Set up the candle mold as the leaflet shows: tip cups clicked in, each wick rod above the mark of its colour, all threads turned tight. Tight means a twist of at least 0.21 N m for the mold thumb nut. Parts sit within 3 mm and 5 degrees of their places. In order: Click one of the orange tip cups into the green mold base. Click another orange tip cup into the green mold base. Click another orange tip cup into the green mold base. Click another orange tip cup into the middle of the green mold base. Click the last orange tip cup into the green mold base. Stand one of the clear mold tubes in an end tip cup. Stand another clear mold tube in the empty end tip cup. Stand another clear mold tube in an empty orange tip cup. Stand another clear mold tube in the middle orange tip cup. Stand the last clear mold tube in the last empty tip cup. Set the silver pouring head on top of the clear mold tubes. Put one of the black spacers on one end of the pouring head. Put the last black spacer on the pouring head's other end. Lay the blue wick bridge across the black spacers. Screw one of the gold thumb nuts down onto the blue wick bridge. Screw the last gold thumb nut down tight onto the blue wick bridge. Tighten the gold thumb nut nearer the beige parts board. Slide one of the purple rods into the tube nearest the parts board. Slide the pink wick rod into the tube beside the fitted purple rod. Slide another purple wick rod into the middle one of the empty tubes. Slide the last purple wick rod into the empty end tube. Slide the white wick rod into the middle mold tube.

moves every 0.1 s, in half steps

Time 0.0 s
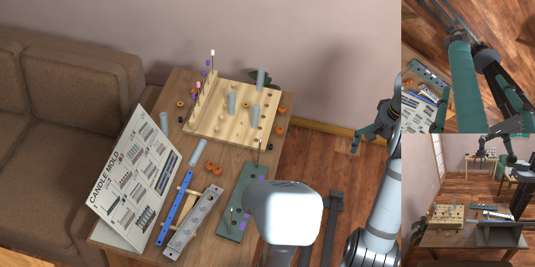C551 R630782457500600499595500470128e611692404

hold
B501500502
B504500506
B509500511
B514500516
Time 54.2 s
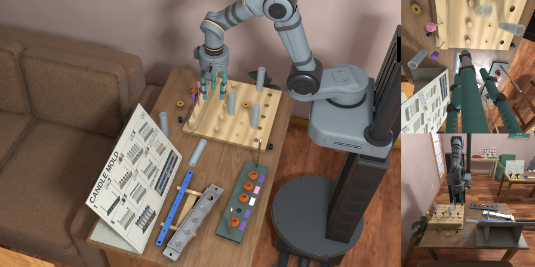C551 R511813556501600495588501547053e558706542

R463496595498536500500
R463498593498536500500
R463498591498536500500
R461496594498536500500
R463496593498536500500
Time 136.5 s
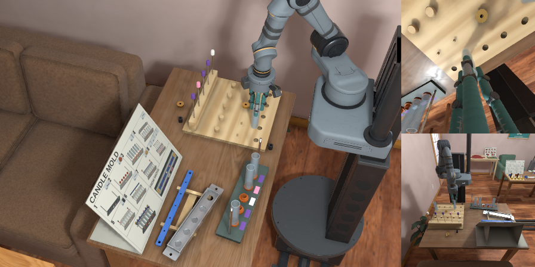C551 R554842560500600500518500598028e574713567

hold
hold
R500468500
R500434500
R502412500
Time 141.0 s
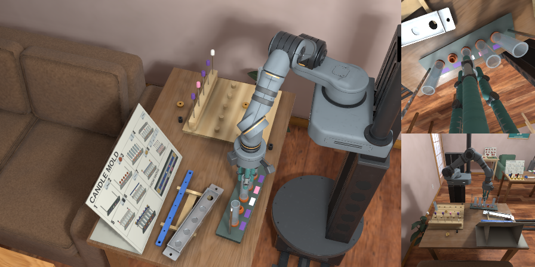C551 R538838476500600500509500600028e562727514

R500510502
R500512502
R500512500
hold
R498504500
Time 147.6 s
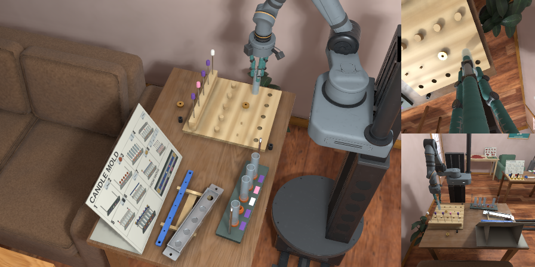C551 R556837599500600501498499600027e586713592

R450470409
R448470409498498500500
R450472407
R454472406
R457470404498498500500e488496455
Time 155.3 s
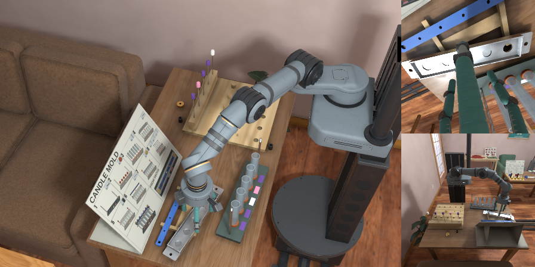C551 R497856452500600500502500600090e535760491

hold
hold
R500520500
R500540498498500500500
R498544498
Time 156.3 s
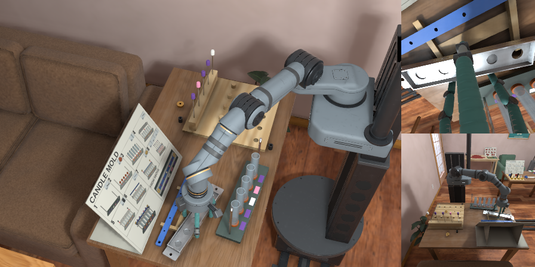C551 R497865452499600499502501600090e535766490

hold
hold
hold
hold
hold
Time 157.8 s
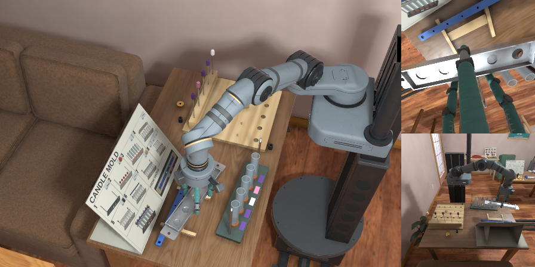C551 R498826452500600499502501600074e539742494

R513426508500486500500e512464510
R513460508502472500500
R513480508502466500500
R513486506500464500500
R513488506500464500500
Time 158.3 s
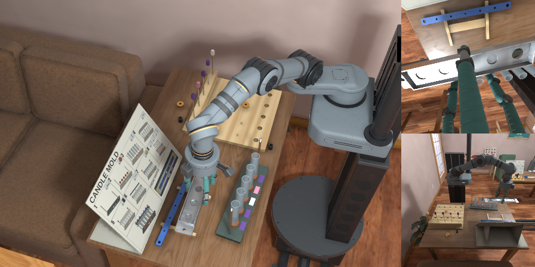C551 R502817454500600499473501596074e542735497

R513490508500464500500
R515490508500464500500
R515490508502466500500
R516494510502466500500
R517494507500464502500
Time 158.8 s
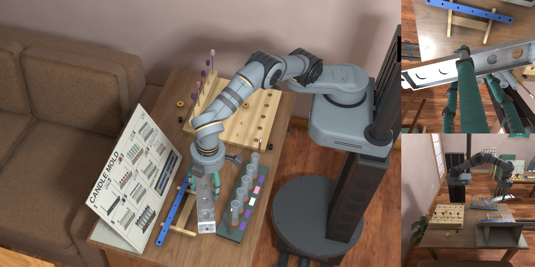C551 R506816456500600500441500581074e544732499

R518496509500464502500
R518496511500466500500
R516496510500466500500
R516496510500466500500
R517496507500464500500
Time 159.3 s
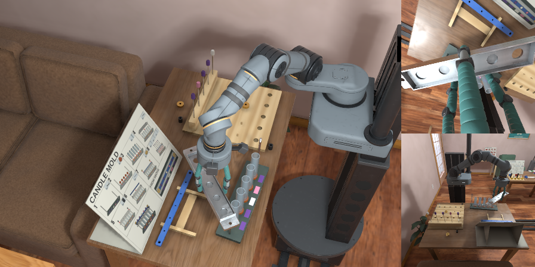C551 R510816459500600499417500556074e548728503

R520496509502464500500
R518496509502464500500
R516496510500466500500
R518496509500466500500
R518498511500464500500
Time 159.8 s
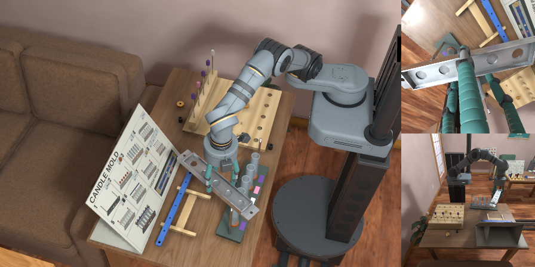C551 R515815461500600500403500523074e551725505

R518498509500464500500
R518496509500466500500
R518496509500464500500
R518496509500464500500
R517496507500466500500
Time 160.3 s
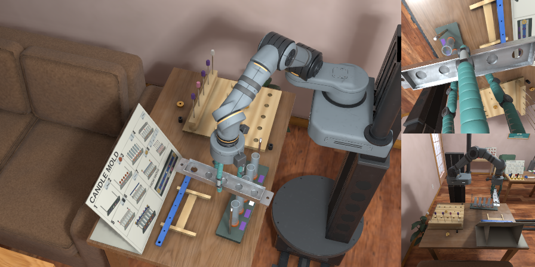C551 R520815464500600499401500487074e554723508

R518498509500466500500e510498512
R518498509500464500500
R518496511500464500500
R518496509500464500500
R517496507500464500500
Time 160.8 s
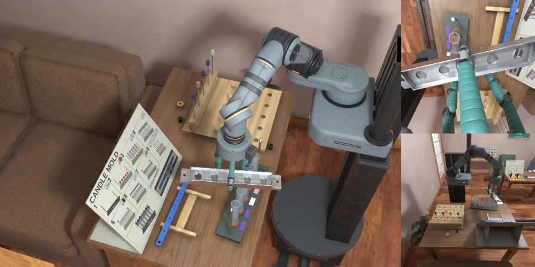C551 R525815466500600500412500453074e557721511

R518498509500466500500
R518498509500466500500
R518496509500464500500
R518496509502464500500
R516496510500466500500
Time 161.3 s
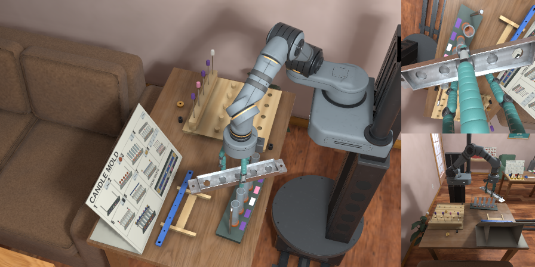C551 R529815468500600500431500428074e560719514

R518498509500464500500
R518498509500464500500
R518498509500464500500
R518496509500464500500
R518496509500466500500
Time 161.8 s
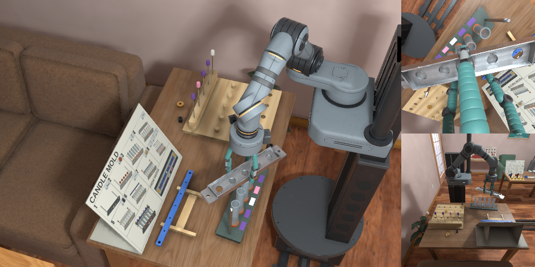C551 R534815471500600500464500407074e563716516

R518496509500466500500
R518496509500464500500
R518498509500464500500
R516498510500466500500
R513498508500464500500
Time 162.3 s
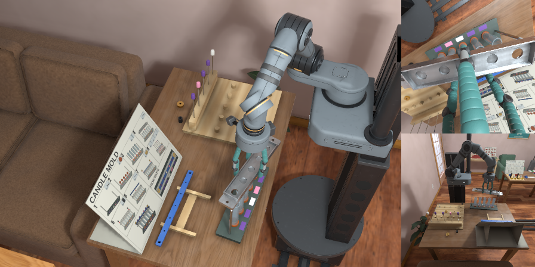C551 R539815474500600499498499400074e566714519

R511498506502466500500
R511506504502478500500
R511514504500490500500
R507510505
R503500504500500498500
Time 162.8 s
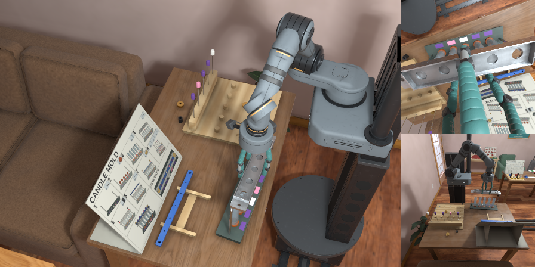C551 R541818475500600500513500401074e567714519

hold
R500498498
hold
R502496500500498500500
R498498500
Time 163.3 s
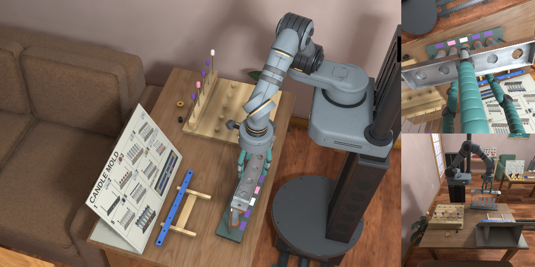C551 R541817475500600500514500401074e567714519

R494500503
R490500504
R488498504
R490500502
R490500502502500498500
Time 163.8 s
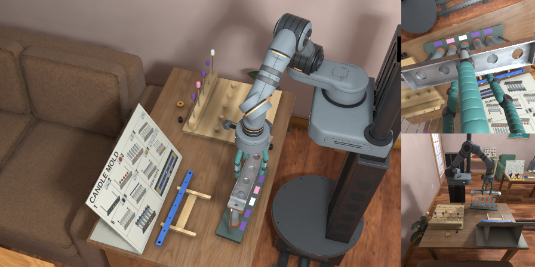C551 R539818475501600500514500401074e565715519

R490500504
R490500504
R490500504
R488500504
R492502501
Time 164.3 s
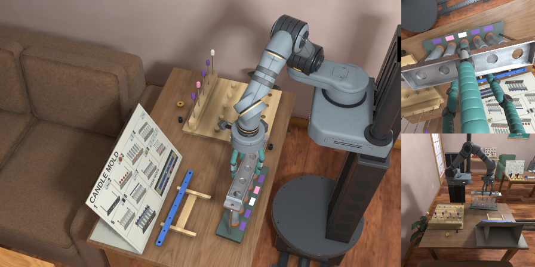C551 R536819476502600501514501401074e563716518

R498506500
R500508500
R502508502
R500508500500500500500
R500510500
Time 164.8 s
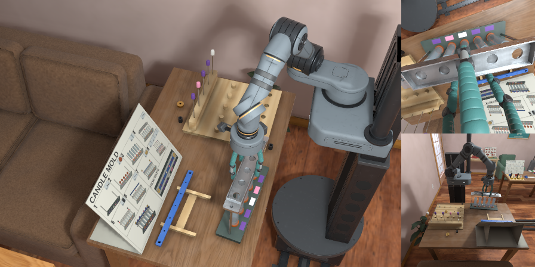C551 R536822476502600501514501401074e562717517

R500508498
R500508498
R500508500
R500508500
R500508498
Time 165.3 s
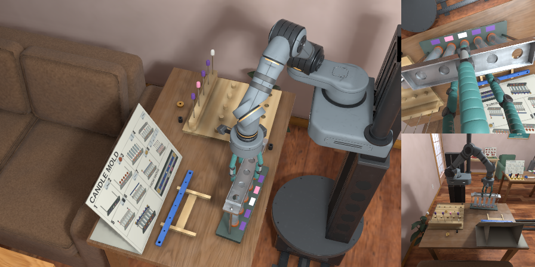C551 R536825476502600502514501401074e562718516

R500510498
R500508498
R500508498
R500508498
R500510498
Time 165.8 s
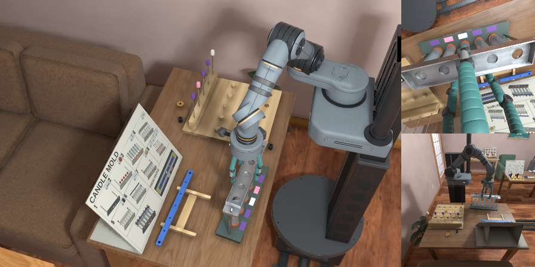C551 R536828476502600502514502401074e561720515

R500510498
R500508498
R500508498
R500508498
R500508498
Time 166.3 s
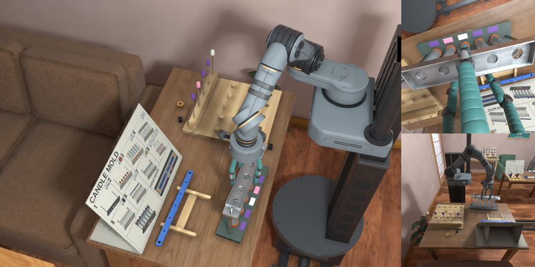C551 R536831476502600502514501401074e560721514

R500508498
R500510498e498512498
R500510498e501514504
R500506498e498510498
R500502498
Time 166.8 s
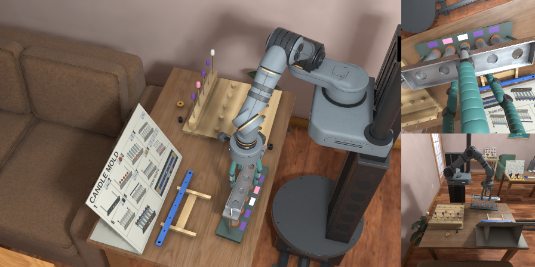C551 R536834476502600501514501401074e560723514

R500496498
hold
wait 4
R500498498
R500502500500500500514
hold
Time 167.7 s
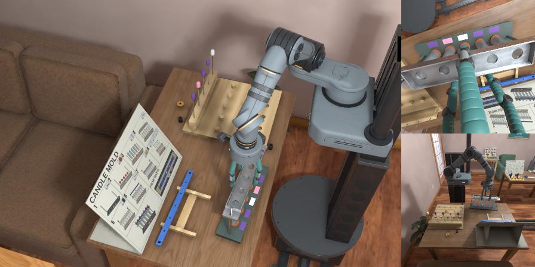C551 R536834476501600501514501401074e560723514

hold
hold
hold
hold
R500494500
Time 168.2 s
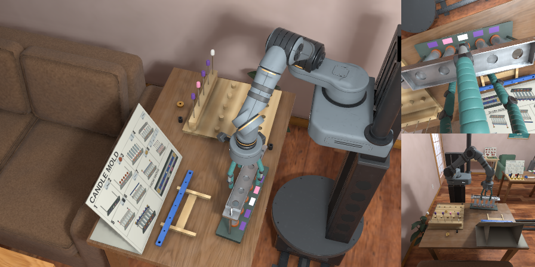C551 R536834476502600501514501401088e560723514

R500468500
R499442504500502500460
R489430520500504500460
R478434536500508500460
R473458543502520500460
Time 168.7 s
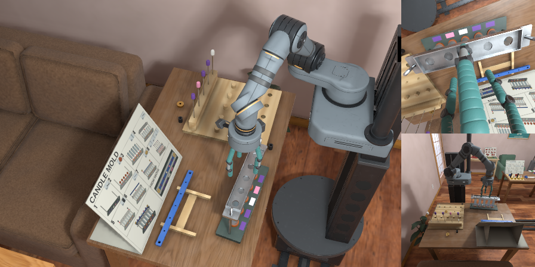C551 R533819480501600501511501401076e562716521

R473484545502530498460
R468496552500534500463
R462500565500536500500
R459498570502536500500
R457498570502536500500
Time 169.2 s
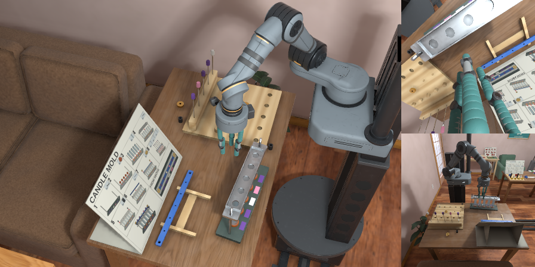C551 R525817494502600501482501402037e559714531

R457498568500536500500
R459498568500536502500
R459498570500536502500
R457498570500536500500
R459498568500536500500
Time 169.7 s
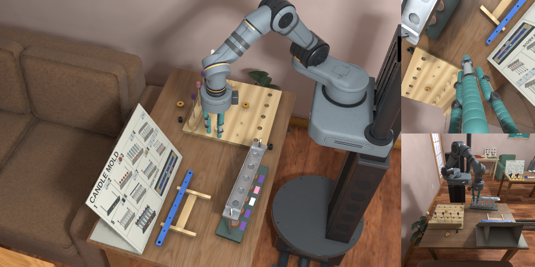C551 R512817515502600500446501416031e555715542

R459498570502536502500
R459498570502536502500
R459498570500536500500
R457498568500534500500
R457498570502534502500
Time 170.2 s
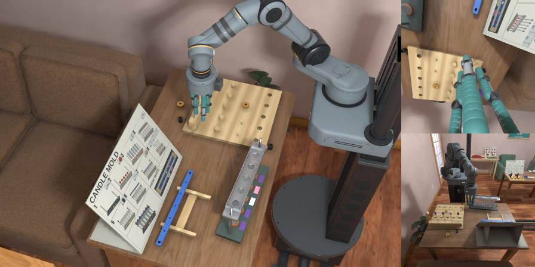C551 R500816534502600499421501439031e550717551

R459498568502536502500
R459498568500536502500e479520534
R459498570500536502500
R459498572500536502500
R459498568500536502500
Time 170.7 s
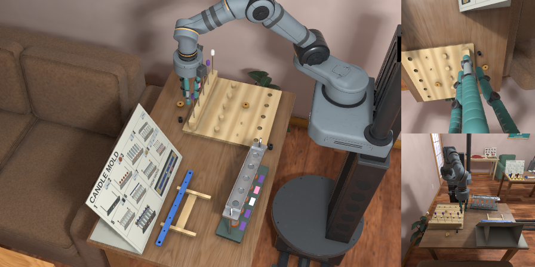C551 R489815554501600499405501470031e543721561

R460500564502534500500
R465506557502534500500
R471516545500532502500
R479540534500520502500
R484564527
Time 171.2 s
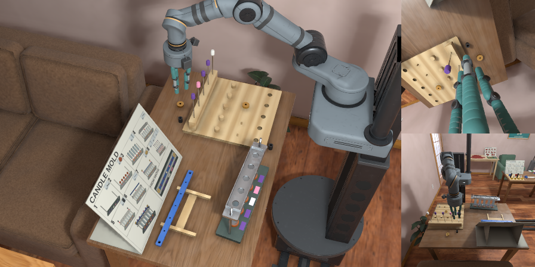C551 R480820568501600499400501499031e536729567

R490580516
R497584505
R500586498
R500584498
R500584500
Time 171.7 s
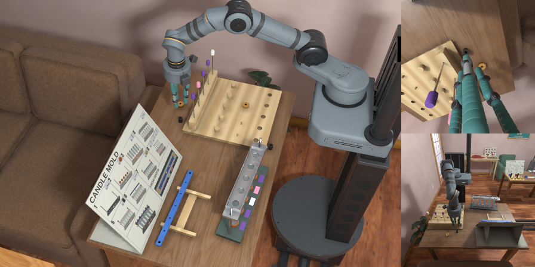C551 R479841570502600500400501499031e529740568

R500582500
R502572500e490544504
R500556500e492538503
R500530500500500502500e500520502
hold
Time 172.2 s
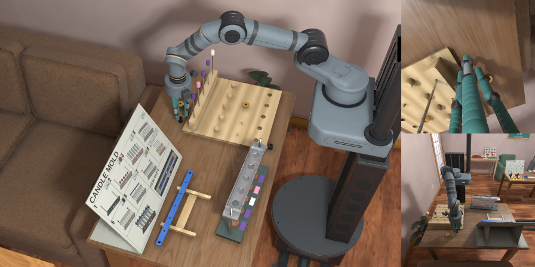C551 R479860570501600500400501499031e526751569

hold
R500500500
R500504498
R497512496
R497520496498500502500
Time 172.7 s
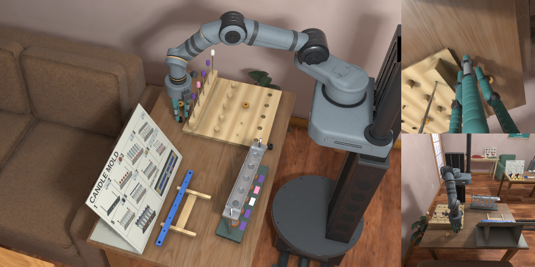C551 R479861569501600500400501499031e526752569

R500524498
R502522500500500500500
hold
hold
R500502500500500500477
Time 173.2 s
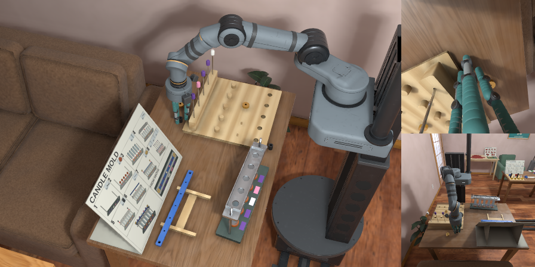C551 R479865569500600500400500499031e525754569

hold
hold
hold
hold
hold
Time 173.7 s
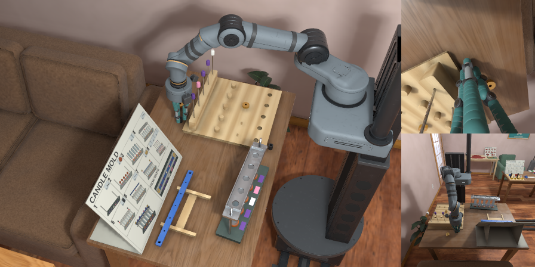C551 R479865569500600500400500499017e525754569

hold
hold
hold
hold
R500466500
R500430500
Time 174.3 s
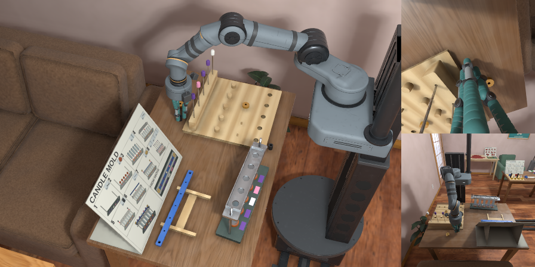C551 R479860569500600500400500499017e526752569

R502404500
R502396500
R500392500
R500392500
R505392495
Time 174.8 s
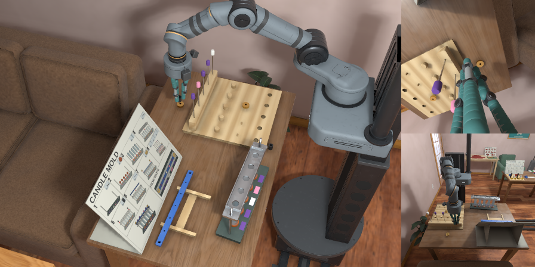C551 R479834569499600499400499499017e533735568

R514396489
R529406477500504498500
R545422464500510498500
R557446452500522498500
R566470446500532498500
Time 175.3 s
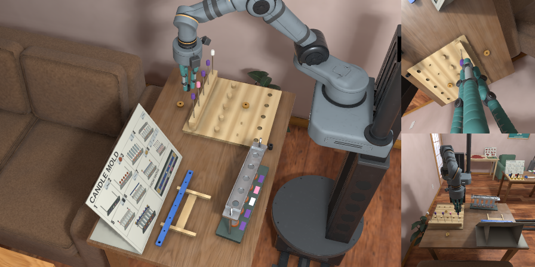C551 R490810560499600500401499511017e546719565

R575488439500534498500
R582498431499534496500
R583502429499534496500
R585504429498532498500e556478482
R586504431498532498500
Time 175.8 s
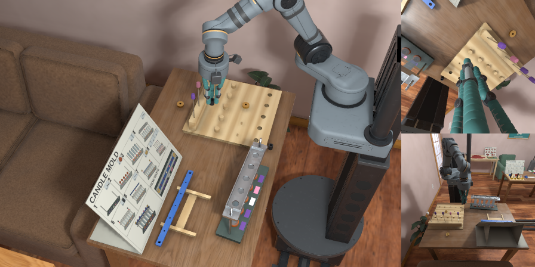C551 R513810541499600500409499542017e562709558

R586502431498532498500
R583502429497532496500
R585504427497532496500
R585504429500532498500
R586504431500532498500
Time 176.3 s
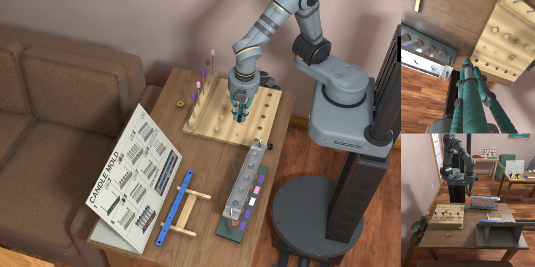C551 R537811522499600500426499568017e575704553

R584504431497532496500
R576504436497530496500
R552512457497520496500
R526518475498510498500
R509514490500504498500
